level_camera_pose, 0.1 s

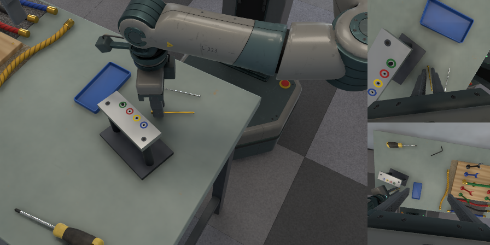R -338 385 481, 0 100 0, -86 0 52, 128. L -76 667 449, 0 100 0, 2 0 100, 16. Camera 689, -2 85 52, 100 3 0
R415596370500600500414500552128 L481667362500600500502500600016

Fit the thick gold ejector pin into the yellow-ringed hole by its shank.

L481669362500600500502500600016
